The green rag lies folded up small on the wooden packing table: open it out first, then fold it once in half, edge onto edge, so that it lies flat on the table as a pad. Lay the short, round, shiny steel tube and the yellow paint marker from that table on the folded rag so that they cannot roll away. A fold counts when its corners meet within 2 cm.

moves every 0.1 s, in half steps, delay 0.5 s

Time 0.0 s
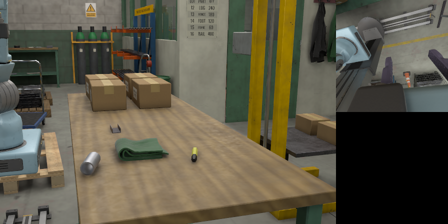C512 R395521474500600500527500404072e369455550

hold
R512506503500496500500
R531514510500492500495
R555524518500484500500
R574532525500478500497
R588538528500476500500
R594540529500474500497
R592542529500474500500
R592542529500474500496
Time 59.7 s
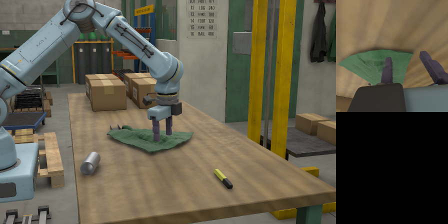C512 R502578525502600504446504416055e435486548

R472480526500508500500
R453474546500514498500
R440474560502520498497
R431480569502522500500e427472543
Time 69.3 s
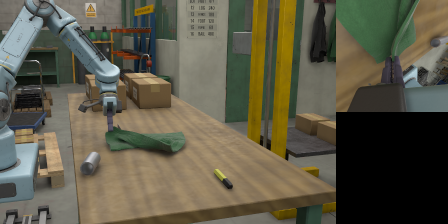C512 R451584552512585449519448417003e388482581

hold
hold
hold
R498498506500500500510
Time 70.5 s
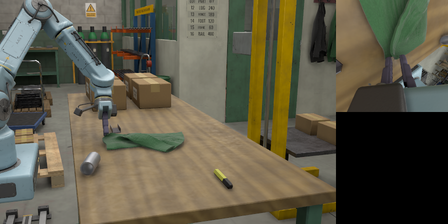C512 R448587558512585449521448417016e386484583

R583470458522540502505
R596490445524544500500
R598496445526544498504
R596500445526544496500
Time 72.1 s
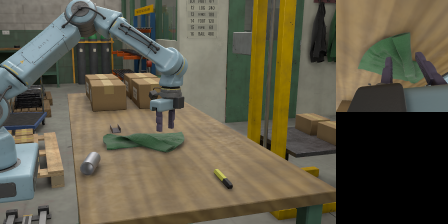C512 R504576535498600499436498423047e433489556

hold
hold
hold
hold
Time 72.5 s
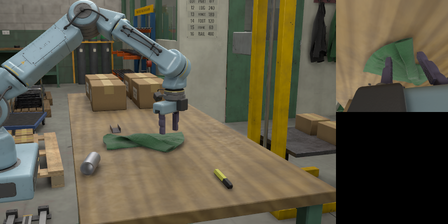C512 R506577534500600501434500425050e436491554

R500520500502498498500
R498540500502496498500
R498550500502496498500
R498548500504496496500
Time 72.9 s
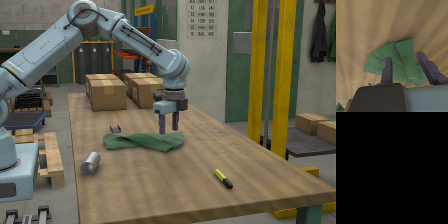C512 R506577534500600501434500425050e436491554

R500536498
R500524498
R500514500
R498510500500500500486
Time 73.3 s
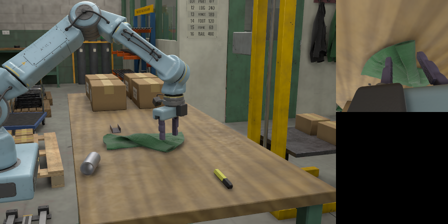C512 R506582534501600502435502424050e437492554

R493506492
R485506483500500500475
R482506479
R482504479500500500482
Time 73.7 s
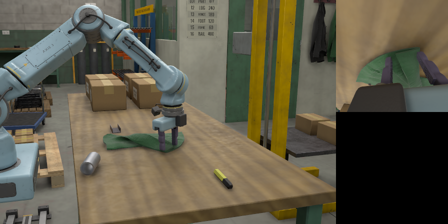C512 R506590534503600503436504423050e439495554

R482506479
R482504479502500500481
R483504481
R485506483
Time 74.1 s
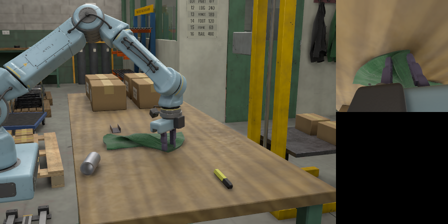C512 R504590531503600503436504423024e439493553

R489506491
hold
hold
hold
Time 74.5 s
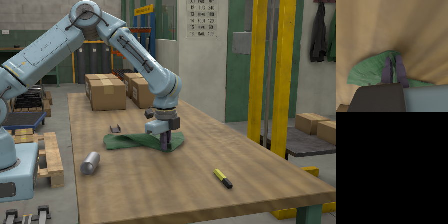C512 R501590527503600503436505423007e438491551

R494486506494492504500
R489466515489484509500e478494528
R488448525483476511500
R490438533479468514500
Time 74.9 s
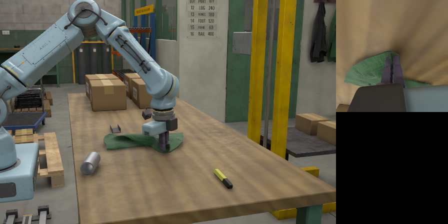C512 R499590525503600504436505423003e438490549

R499444546475460514500
R508460560473452512500
R521482567473448510500
R529500568473446508500
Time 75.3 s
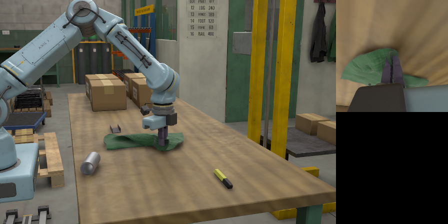C512 R497585527499600498442498418003e435489552

R533518566472450504500
R533528564474452500500
R530528552480462499500
R525526540484472499500
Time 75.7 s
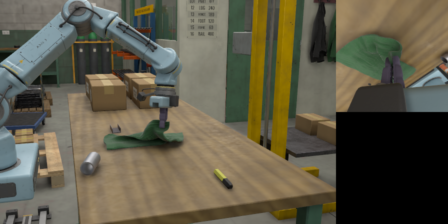C512 R499575540494597475477475406003e429490563

R514516521492484499500
R503506508
hold
hold
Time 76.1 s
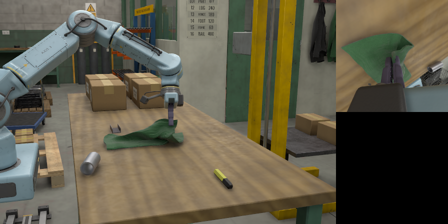C512 R505579552503591459507458409002e429498571

hold
R502500500
R507506510
R512512521
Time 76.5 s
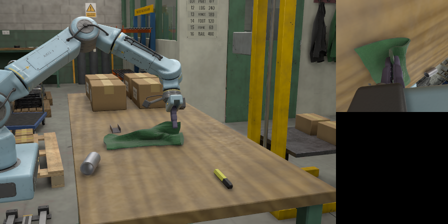C512 R507581556508589454515454413002e429503576

R516516531
R516520533
R514524529
R510524523
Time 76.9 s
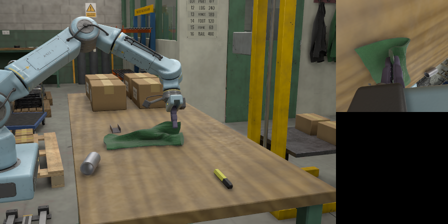C512 R507581557508589455515454413002e429503576

R505514514
hold
R500500500
hold
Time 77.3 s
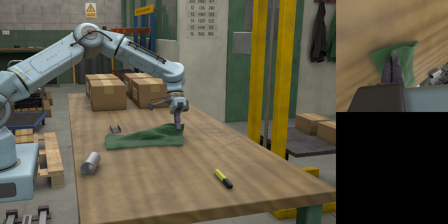C512 R511585563507589454515454413002e431508577

hold
hold
R499498508500498500510
R497496516500498500513
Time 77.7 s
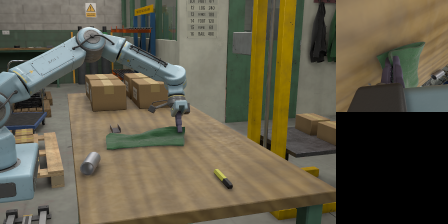C512 R511588565508589455515454413002e433512578

R497496518
R497494518498500500503
R494484532e489508515
R491468545500502500507
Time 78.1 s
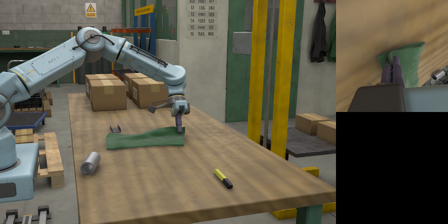C512 R511588566508589455515454413006e433512578

R484444531502508500500
R476428502506518500504
R461440459510532499500
R450472423512544501503
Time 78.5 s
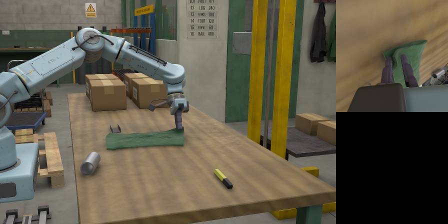C512 R511586571508588454516453413018e431512580

R443490404514552501500
R443496402516554499503e484448467
R441498402514554497500
R443500402514552495503
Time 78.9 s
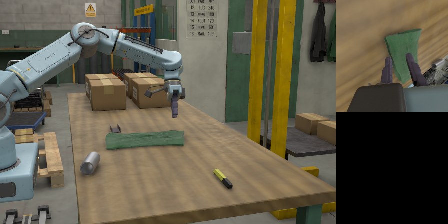C512 R505573572502590457503457410028e427504579

R443500404514552493500
R443500402512554493503
R445500406512550493500
R445500406509550491503e491468463
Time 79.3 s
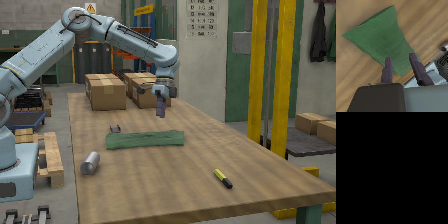C512 R493572551489594469467467411035e423493572

R443500404509552489500e491470465
R441500404507554487504
R443502404507552487500
R445506408505550488500
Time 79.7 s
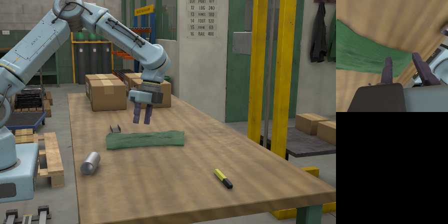C512 R482572533485597482437477426041e421485565

R445510406503552488503
R447514412503548488504
R457514427501540490500
R468512446499528492500
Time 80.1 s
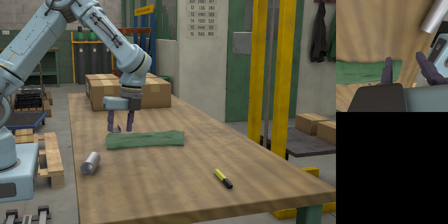C512 R470572512489599494412488455048e420478556

R484506473500514496500
hold
hold
hold
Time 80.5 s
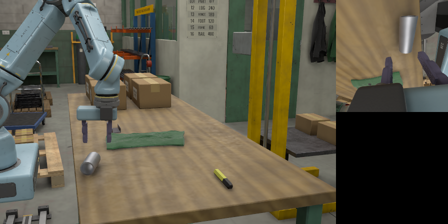C512 R458574492498600500401498490052e421474545

hold
R502494522500504500500e492504525
R503488546500508500500
R505484574500512500500
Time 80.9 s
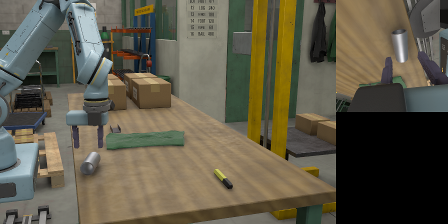C512 R455576487501600500400501499052e422473540

R507484594500516502500
R508490606500518502500
R508496610500518500500
R508500606500518500500
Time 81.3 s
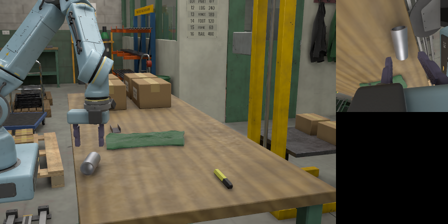C512 R456574492501600500400501502052e420473545

R508502608500518500497
R508506610500518500500e457538575
R506512606500518502500e461544573
R507522602502518502500
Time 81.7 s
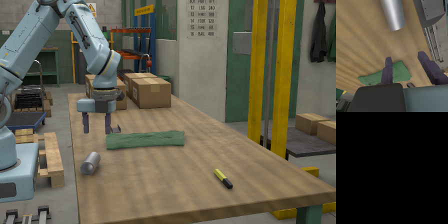C512 R457572511500600500401500513052e412475557

R507530598502516500500
R506528578500512500500
R504522554500508500500
R502514528502504500500
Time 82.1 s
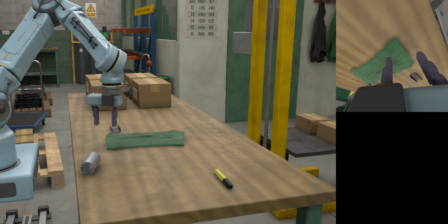C512 R458573534500600500404500527049e402481574

hold
hold
hold
hold
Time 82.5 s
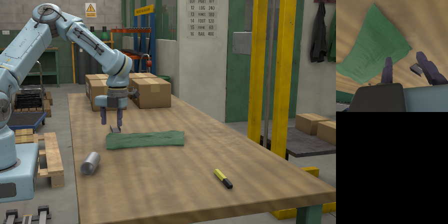C512 R460579554499600500408499538049e395492588

R500514498
R498530498
R496540500
R494540500
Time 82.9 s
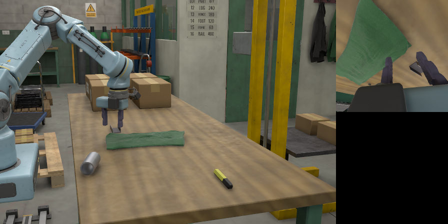C512 R460579555499600501408499538049e395493589

R496530500
R498520500
R500512500
R500510500500500500488
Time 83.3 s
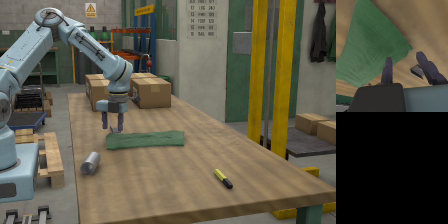C512 R460584555499600501408499538049e396494589

R500508500
hold
R500508500500500500487
hold
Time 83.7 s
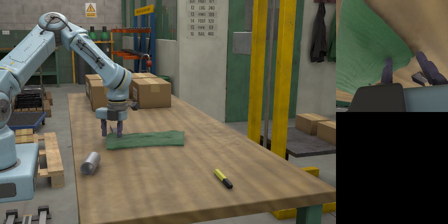C512 R459590555499600501408499538049e399498591

hold
hold
R500506500500500502487
hold
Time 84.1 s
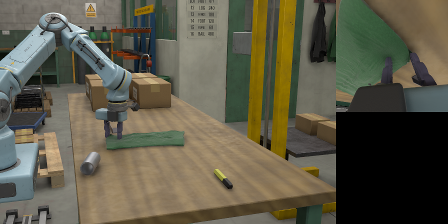C512 R459590555499600501408499538030e399499592

hold
hold
R500508500498502500487
hold
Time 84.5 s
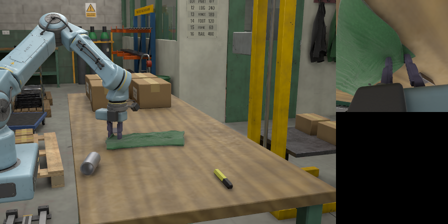C512 R459590555499600501408499538019e399498591

R500508500500500500500
hold
hold
hold
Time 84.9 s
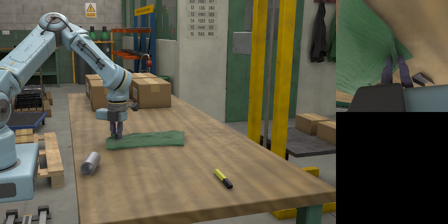C512 R459590555499600501408499539009e399499592

hold
hold
R494494502498500496500
R490482505495500490500e463500513
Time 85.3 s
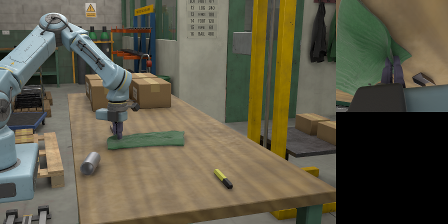C512 R459590555499600501408499539003e399499592

R482478505490500477500e428508529
R476482506485500465500
R478498506486500469500
R486514503490500479500
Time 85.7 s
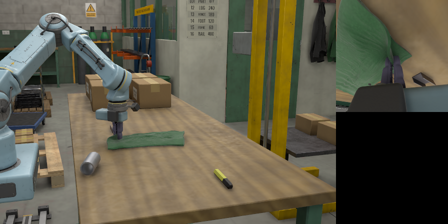C512 R459590555500600501408499539003e399499592

R496516500
hold
hold
hold
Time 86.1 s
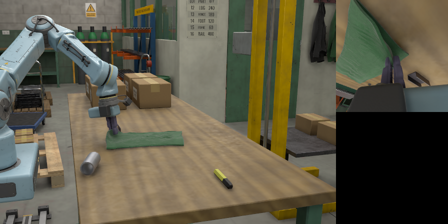C512 R455586556518598493409519538003e385500597

hold
hold
hold
R498502502
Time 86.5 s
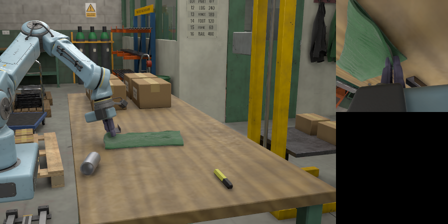C512 R454588556524597490411526537003e379505600

hold
R500500502
hold
hold
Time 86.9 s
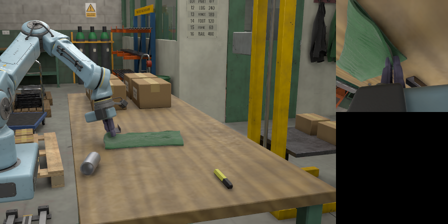C512 R454588556524597490411526537003e379505600

hold
hold
hold
hold
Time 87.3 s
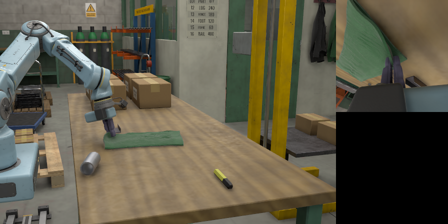C512 R454588557524597490411526537003e379505601

R500498500500500498510
R500494500500500498513
R496492500
R492492503500500500503
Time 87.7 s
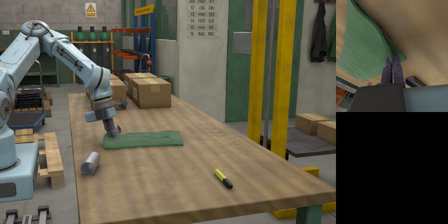C512 R454588557524597490411526537003e379505600

R477484510
R463470515500500500507
R466444502500498502500
R479428483500496504505
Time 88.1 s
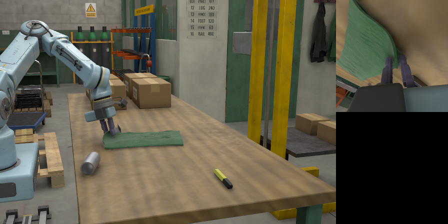C512 R453587557525596490411526537016e378504600

R494444446500492506500
R506472415503488508504
R515490399503486510500
R515496397503484510504
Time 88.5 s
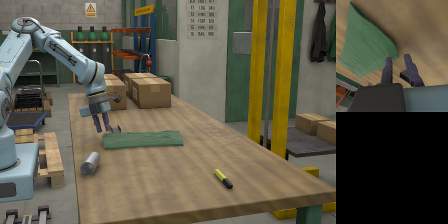C512 R448582559525596490411526537025e371502599

R513500401503484510500
R513500401503484510504
R515500399501484510500
R515500397501484512504e585480424
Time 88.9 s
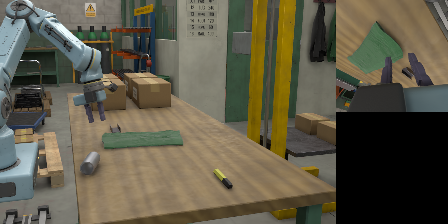C512 R448572542520598494407520529034e378484585

R515504397501484512500
R513506401501486510504
R513510401501486510500
R513514405501486510500
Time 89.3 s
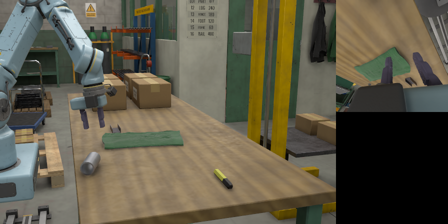C512 R450572523514599498403514519042e392475571

R510514421501488508500
R506510447500492504500
R504506474
R501502492
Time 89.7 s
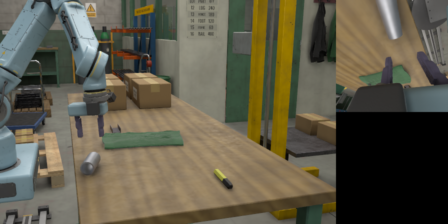C512 R453573501506600500400506508050e410472554

hold
hold
R502518496
R503536492
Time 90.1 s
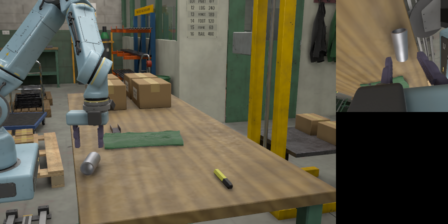C512 R456576486501600501400501500050e423473540

R502550494e544532497
R500556496e544534497
R500548500e536526493
R500532498500500502486e522516492
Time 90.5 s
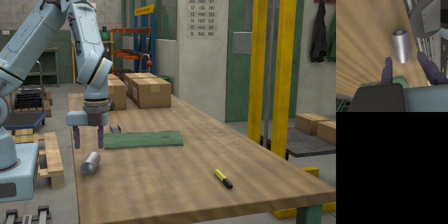C512 R456576486501600500400501500050e423473540

R496514500
R494504500500500500478
R492500501
R492500501
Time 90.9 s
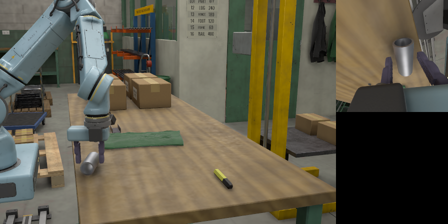C512 R456587485501600500400501500050e431479539

hold
hold
hold
R500480500
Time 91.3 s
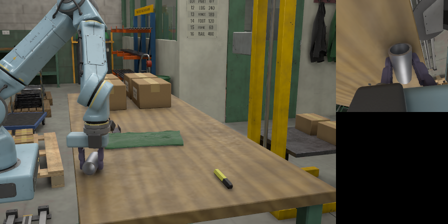C512 R455590485501600500400501500037e434481538

R500456502
R503432514
R508418529500498500500
R516430555500494500500
